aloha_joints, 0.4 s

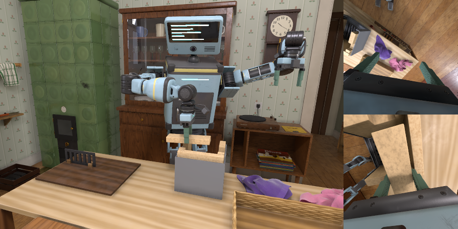R joints 106 26 -94 89 -90 84 -6, 519 -106 229, 2 5 -100, 93 -37 0, 56. L joints 142 62 -99 93 109 -111 34, 437 397 475, 0 0 -100, 0 100 0, 110. Torso joints 479. Base. Camera 1394 -277 543, -97 10 -22, 10 99 2
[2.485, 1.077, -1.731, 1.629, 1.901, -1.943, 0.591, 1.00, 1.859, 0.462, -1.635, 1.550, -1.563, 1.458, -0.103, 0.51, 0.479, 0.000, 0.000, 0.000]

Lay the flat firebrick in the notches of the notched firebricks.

[2.487, 1.078, -1.730, 1.631, 1.902, -1.944, 0.593, 1.00, 1.861, 0.286, -1.632, 1.401, -1.552, 1.452, -0.077, 0.42, 0.478, 0.000, 0.000, 0.000]
